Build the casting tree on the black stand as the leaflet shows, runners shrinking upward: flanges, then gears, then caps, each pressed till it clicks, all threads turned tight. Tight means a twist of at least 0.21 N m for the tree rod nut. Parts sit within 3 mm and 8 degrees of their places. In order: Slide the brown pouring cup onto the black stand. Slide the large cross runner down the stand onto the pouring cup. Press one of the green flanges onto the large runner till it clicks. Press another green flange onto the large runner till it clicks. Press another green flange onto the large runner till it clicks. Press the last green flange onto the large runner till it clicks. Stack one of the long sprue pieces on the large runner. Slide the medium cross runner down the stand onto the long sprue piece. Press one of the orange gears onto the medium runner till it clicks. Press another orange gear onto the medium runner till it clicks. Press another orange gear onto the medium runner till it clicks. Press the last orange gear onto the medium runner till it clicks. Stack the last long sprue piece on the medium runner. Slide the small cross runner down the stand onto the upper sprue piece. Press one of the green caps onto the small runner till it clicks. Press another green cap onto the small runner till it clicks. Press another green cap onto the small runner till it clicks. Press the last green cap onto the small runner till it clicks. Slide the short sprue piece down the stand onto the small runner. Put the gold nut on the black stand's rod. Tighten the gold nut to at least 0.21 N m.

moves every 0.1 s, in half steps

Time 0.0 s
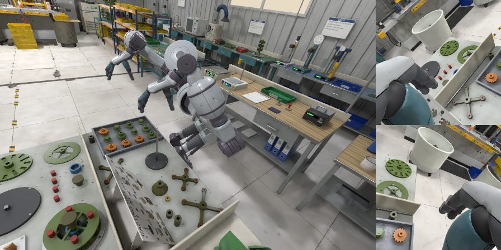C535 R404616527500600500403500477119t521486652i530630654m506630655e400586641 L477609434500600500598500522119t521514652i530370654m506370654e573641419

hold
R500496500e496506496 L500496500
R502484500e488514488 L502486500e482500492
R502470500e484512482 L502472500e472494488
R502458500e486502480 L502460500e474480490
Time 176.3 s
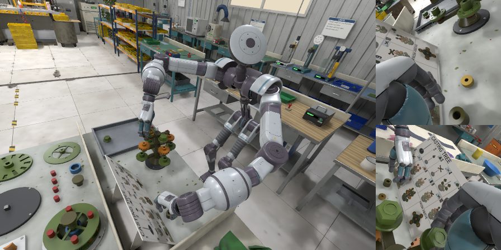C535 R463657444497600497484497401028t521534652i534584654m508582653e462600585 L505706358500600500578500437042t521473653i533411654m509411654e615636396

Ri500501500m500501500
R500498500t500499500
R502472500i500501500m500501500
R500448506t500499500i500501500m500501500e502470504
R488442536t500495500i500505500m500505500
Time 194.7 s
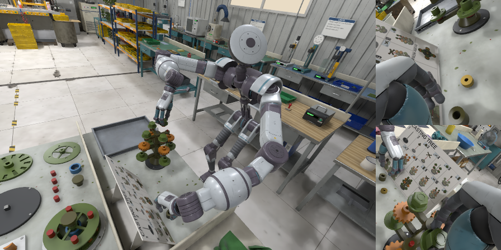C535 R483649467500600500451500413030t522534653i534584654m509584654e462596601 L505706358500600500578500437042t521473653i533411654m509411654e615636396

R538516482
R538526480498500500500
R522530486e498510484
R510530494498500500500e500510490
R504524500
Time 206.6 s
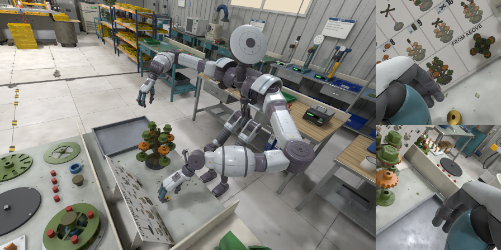C535 R447656525500600500444500417050t521523653i534593654m509593654e481604660 L506707382500600500581500559051t521477653i533407655m509406655e639628391

L490510508t500497501i500503500m500504500
L480522514t500496501i500505500m500505500
L482540512t500495500m500505500
L492550504t500499500i500501500m500501500
L500548500t501492499i500503500m500504499e492518504
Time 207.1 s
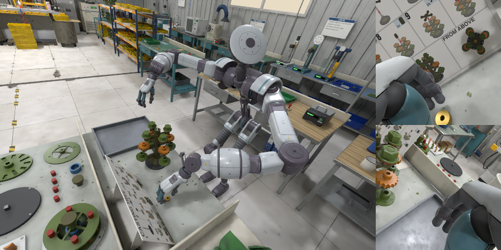C535 R447656525500600500444500417050t521523653i534593654m509593654e481604660 L503715384501600500581499559042t521473653i533411655m509411655e636632391

L502534500t500499500i500501500m501501500e494508502
L500516500t500497500i500502500m500502500
L500508500t500502500
hold
hold
hold
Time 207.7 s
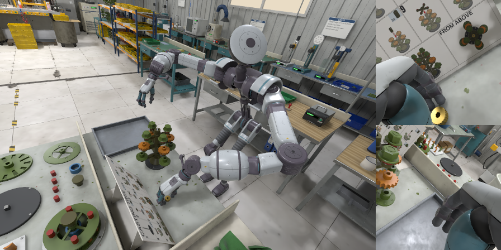C535 R447656525500600500444500417050t521523653i534593654m509593654e481604660 L503718384500600500581500559037t521471653i533414654m509413654e635633392

L502502500t500498500i500503500m500503500
L502500500t500494500i500506500m500506500
L500500500t500491500i500510500m500510500
Li500507500m500503500
L500502500t501490498i500505499m500505498
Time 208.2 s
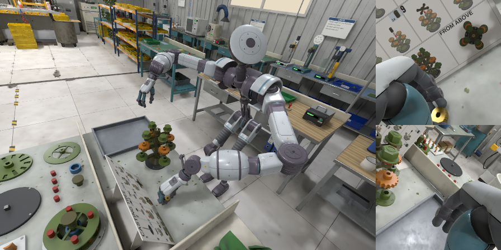C535 R447656525500600500444500417050t521523653i534593654m509593654e481604660 L503718384500600500581500559023t521464653i534421655m509421654e635633392

L500502500t502480494i499509497m500509496
Lt503471490i498514495m500513495
L500496500t503474490
L500472500t503473490i498516495m499514495
L496442500500496500500
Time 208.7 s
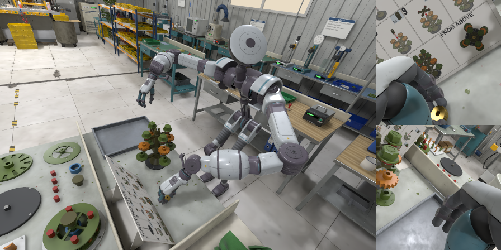C535 R447656525500600500444500417050t521523653i534593654m509593654e481604660 L503715384500600500581500559018t521460652i534422654m509422654e635632392

L488416504500486500500i497516495
L480410510500476500500e474468496
L470420512500466498500
L464434512500462498500
L462446514500460498500
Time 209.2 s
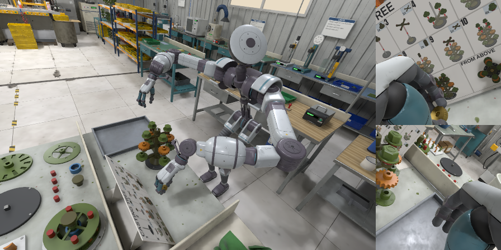C535 R447656525500600500444500417050t521523653i534593654m509593654e481604660 L497696386500600501564500577018t521461652i534422654m508423654e629626391

L464446512498460498500
L464444514498460498500e428482511
L464442516500460498500e426478513
L464444520500458498500e426476515
L464442524500458498500
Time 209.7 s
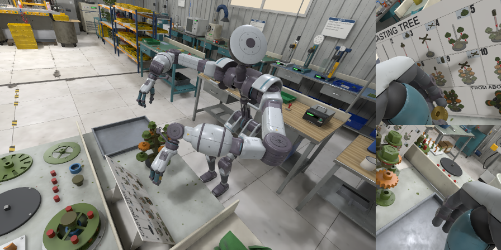C535 R447656525500600500444500417050t521523653i534593654m509593654e481604660 L488682390500600501533499594018t521461652i534422654m508423654e613622394

L464442530498460498500
L466438536498460498500
L469438544498460498500
L469436550500460498500
L469432560500460498500e414454537
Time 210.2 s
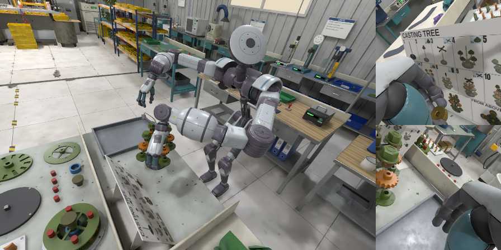C535 R447656525500600500444500417050t521523653i534593654m509593654e481604660 L480666400499600501499499600018t521461652i534422654m508423654e594618400

L469432570500460498500e412422541
L473430580498460498500e419394545
L477430586500460498500e423392551
L483436590500458496500e427392559
L491444594500458496500e431402563
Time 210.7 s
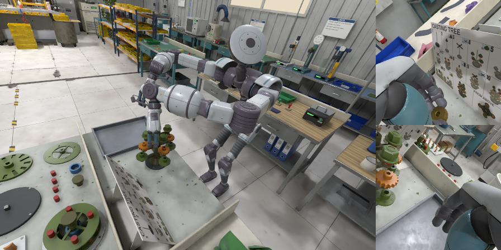C535 R447656525500600500444500417050t521523653i534593654m509593654e481604660 L475650420500600500464500593018t521461652i534422654m508423654e575596411

Re500498500 L497454596500460498500e441406563
L505462598500460498500e449410565
R500498500 L513470600500460498500e455416565
L519476602502460498500e461420564
L521488590502466498500e471428558
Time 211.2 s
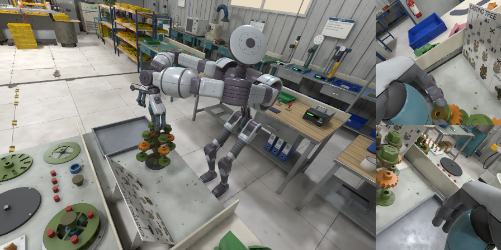C535 R447656525500600500444500417050t521523653i534593654m509593654e481604660 L477642445499600500435500576018t521461652i534422654m508423654e563574426

L519492570502472498500e479438550
L512498540502484498500t505473491e490462530
Le494484514
L500500500502498498500
hold
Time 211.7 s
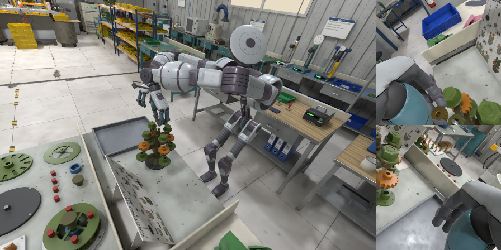C535 R447656525500600500444500417050t521523653i534593654m509593654e481604660 L479642451500600500428500569018t522461653i534422654m508423654e560565433

hold
hold
hold
L502498502
Lt503474491
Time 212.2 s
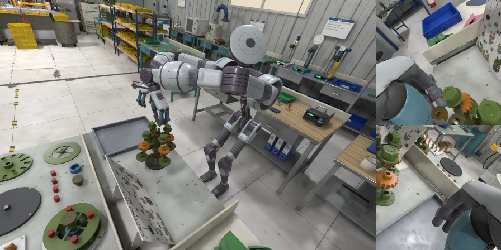C535 R447656525500600500444500417050t521523653i534593654m509593654e481604660 L479641452500600500428500569018t522461653i534422654m508423654e560566433

hold
hold
L492514496498500502500e494490512
L484528494e490486520
L486534496498500502500e488492518
L492528498
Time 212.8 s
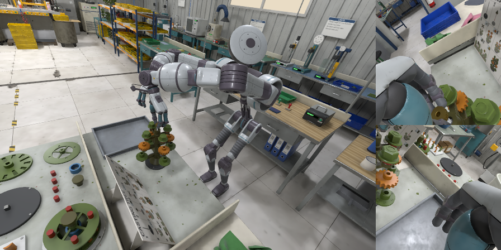C535 R447656525500600500444500417050t521523653i534593654m509593654e481604660 L477646451499600499428500569018t522461653i534422654m508423654e559564436

L498524498
L500520498
L500512500
hold
hold
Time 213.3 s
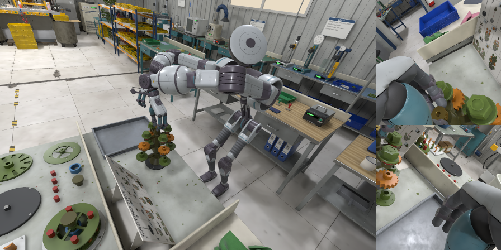C535 R447656525500600500444500417050t521523653i534593654m509593654e481604660 L476650451499600499428500569018t522461653i534422654m508424654e558566435

L500500500500516498500t502473490m500512495
L502498498502536498500
L502498498502568498500e534474478
L500498498502596500500
L500498498500612502500e567464453
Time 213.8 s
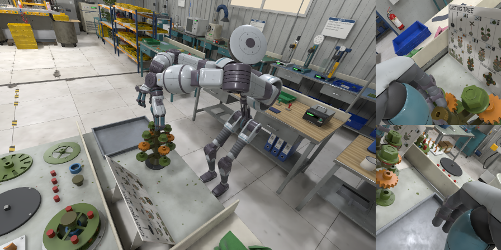C535 R447656526500600500444500417050t521523653i534593654m509593654e481604660 L476649451501600500463500593018t521461653i534423654m509423654e563562432

L500498498500614502500
L500498498502614502500e587484435
L500500498502616502500
L500498500502616502500e601512423
L498500500502614504500t504472489i498514495e599524427
